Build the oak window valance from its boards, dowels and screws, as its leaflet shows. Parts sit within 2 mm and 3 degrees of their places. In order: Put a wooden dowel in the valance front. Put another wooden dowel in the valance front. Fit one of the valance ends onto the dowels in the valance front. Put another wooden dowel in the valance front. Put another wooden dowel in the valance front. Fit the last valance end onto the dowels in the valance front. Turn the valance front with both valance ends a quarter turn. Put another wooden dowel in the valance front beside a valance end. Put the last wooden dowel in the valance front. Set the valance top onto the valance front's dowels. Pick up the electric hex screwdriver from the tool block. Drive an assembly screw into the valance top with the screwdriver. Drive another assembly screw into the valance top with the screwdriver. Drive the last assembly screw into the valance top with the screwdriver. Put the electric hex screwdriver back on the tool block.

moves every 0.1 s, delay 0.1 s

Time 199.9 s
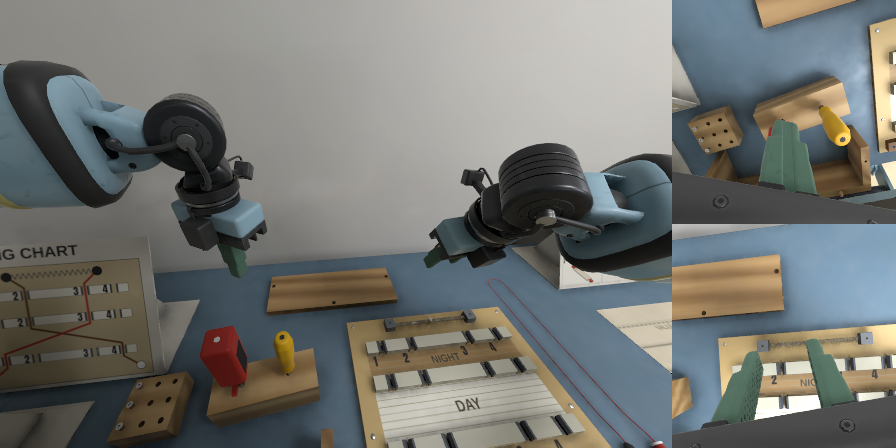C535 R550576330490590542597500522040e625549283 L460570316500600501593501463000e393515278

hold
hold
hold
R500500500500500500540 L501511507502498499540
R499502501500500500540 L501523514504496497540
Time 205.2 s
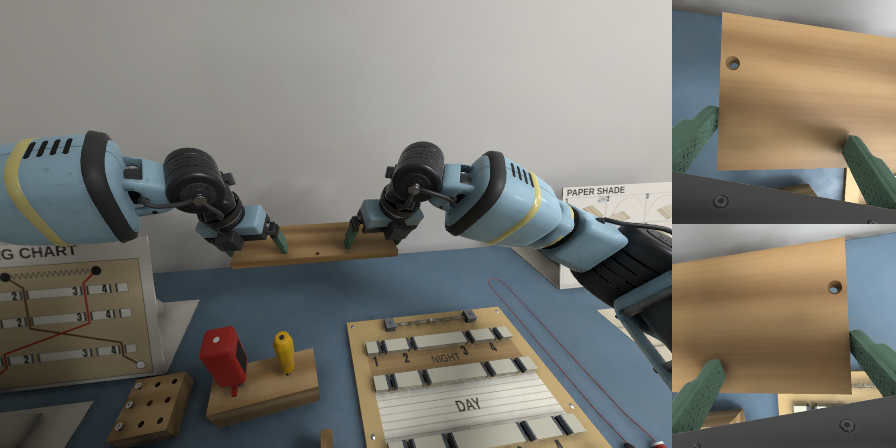C535 R517581350480592533596512524110e595553304 L453582344513592536599488494110e384525275

R452478478e470486511 L479477483501506496500e475497473
R452478477500496504500 L479478483
R453478477 L480478482
R453479477 L480478482501506497500
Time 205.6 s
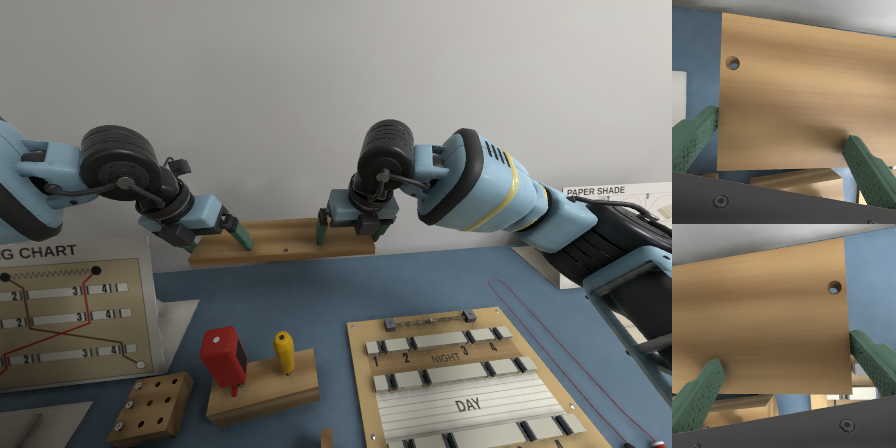C535 R504574343480592533597513522110e585548307 L440574337514592535599488493110e375524266

R452479477500495505500 L480478483
R453479477500496505500 L480479483501506496500
R454479478 L482479484
R460483481 L487483486502506496500
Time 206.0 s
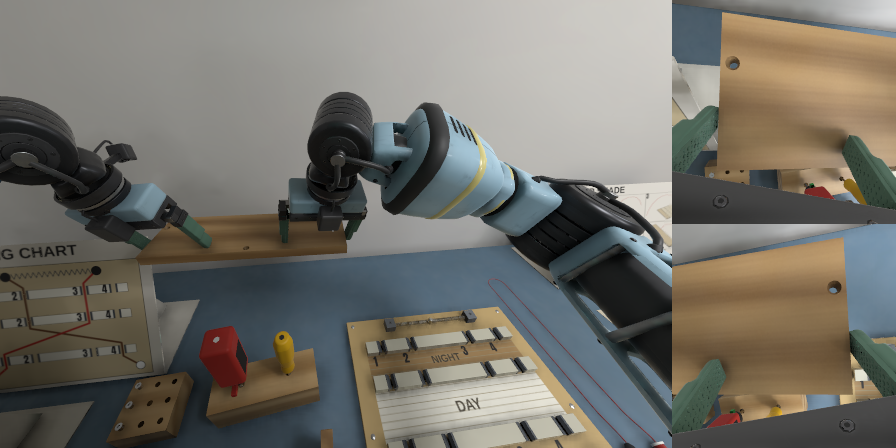C535 R489565335481592533597513520110e571542310 L425566330514593535599488493110e366526254

R468487485 L495487490
R477492490 L505492495501506497500
hold
hold
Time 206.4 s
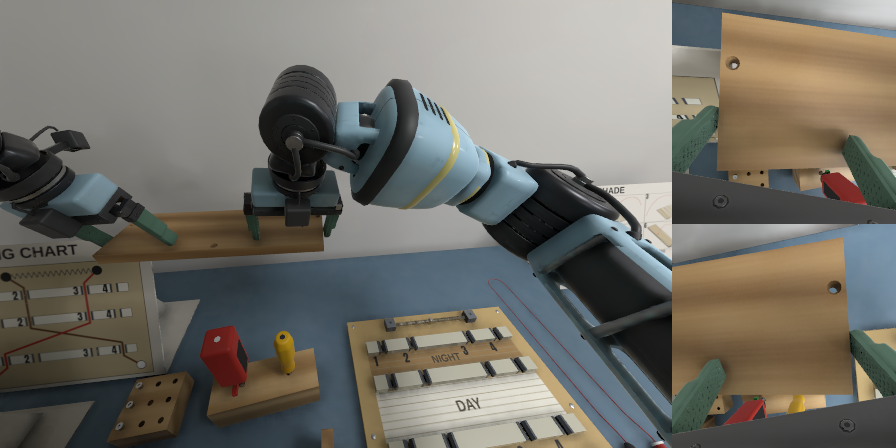C535 R480560331481592533597513520110e563537310 L417561326514592535599488492110e363528247

L514498499501506496500
R486498494501495504500
hold
R487498495
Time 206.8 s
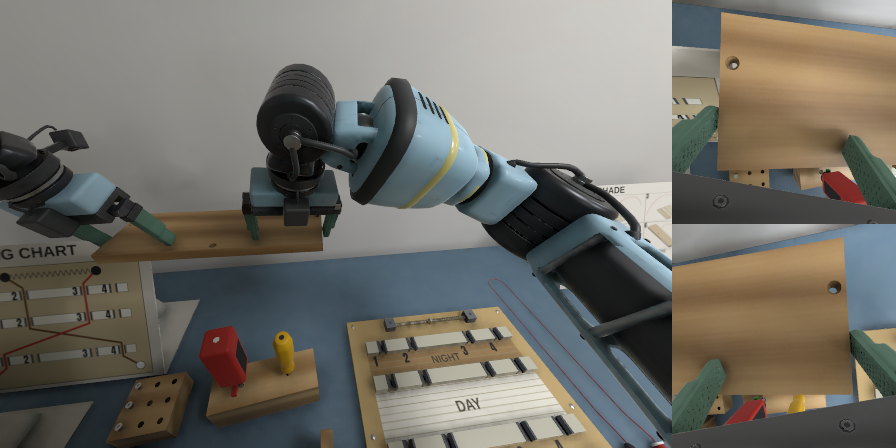C535 R480560331481592534597512520110e562537310 L416561326514593535599488492110e363528247

hold
B496500500
B486500500
B474500500
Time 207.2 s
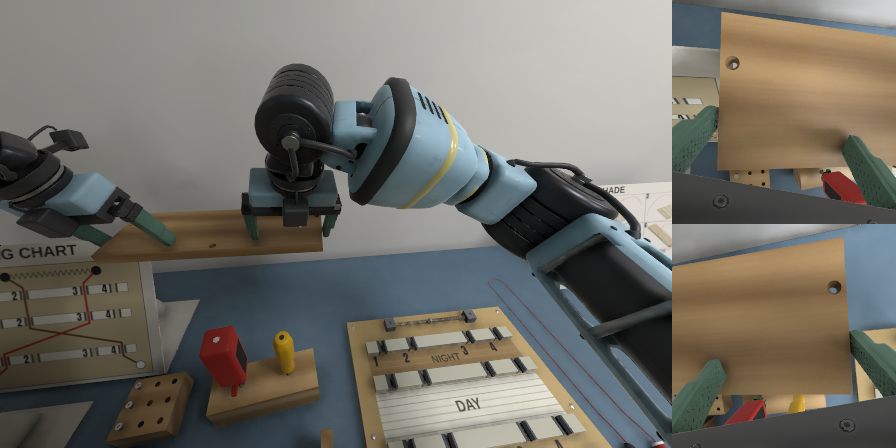C535 R480560331481592534597512520110e562537309 L416561326514593535599488492110e362528247

B462501501
B452501501
B445501501
B440501501
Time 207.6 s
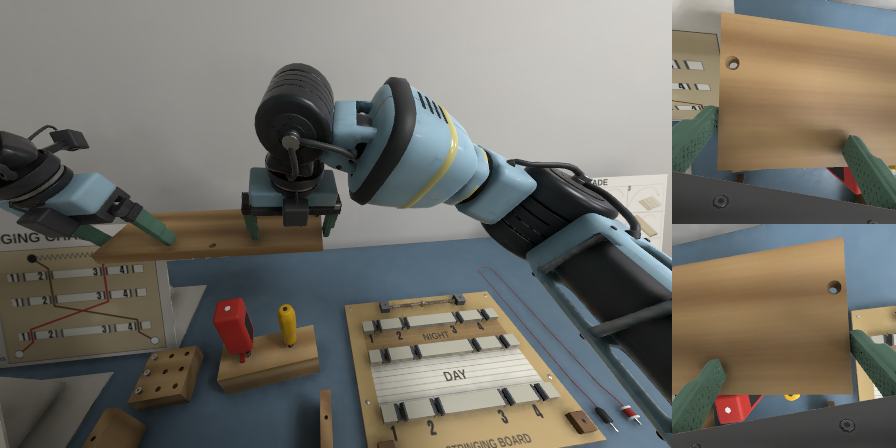C535 R480560331481592534597512520110e562537309 L417561326514593535599488492110e363528247

B438501501
B437501501
B440501501
B445501501
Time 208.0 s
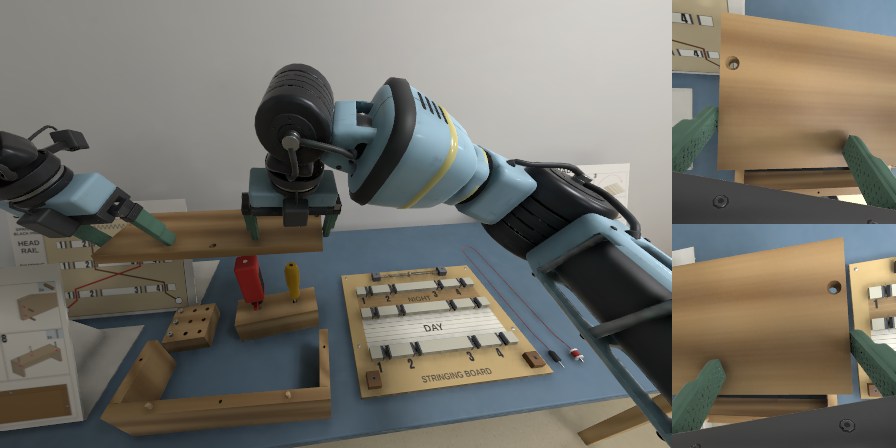C535 R480560331481592534597512520110e563537307 L416561326514593535599488492110e363528244

B452501501
B462500500
B473500500
B484500500
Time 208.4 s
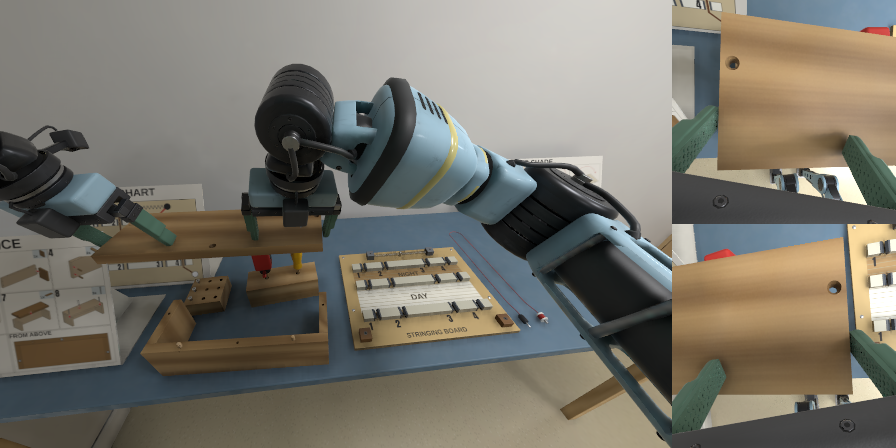C535 R480560331482592534597512520110e562537310 L417561326514592535599488492110e363528247

hold
hold
hold
hold
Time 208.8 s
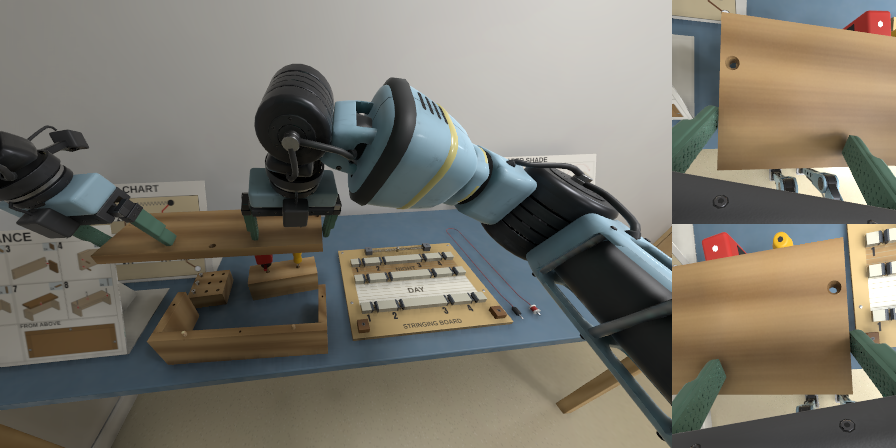C535 R480560331481592534597512520110e562537310 L416561326514593535599488492110e363528247

hold
B500500500
hold
R487507497 L514506501
